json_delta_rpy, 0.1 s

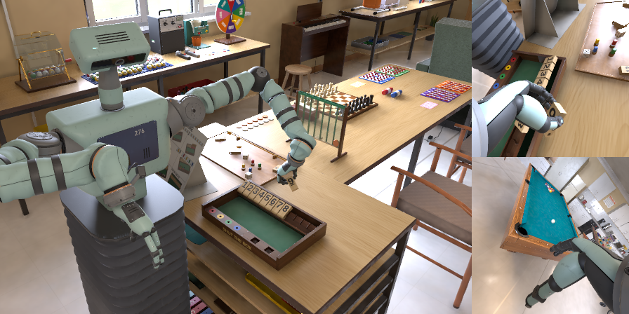R 433 -173 382, 0 0 -100, 100 0 0, 81, tips 13 -10 103, 20 89 104, 5 90 105. L 227 573 134, 0 52 -85, 57 70 43, 22, tips 13 -22 104, 19 -58 105, 5 -57 105. Base. Camera 1020 -470 973, -63 60 -50, 68 73 1

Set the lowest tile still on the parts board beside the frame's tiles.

{"left": {"position": {"x": 13.8, "y": -13.2, "z": -0.3}, "rotation": {"roll": 1.1, "pitch": 5.3, "yaw": -7.8}, "grip": 0.10}}
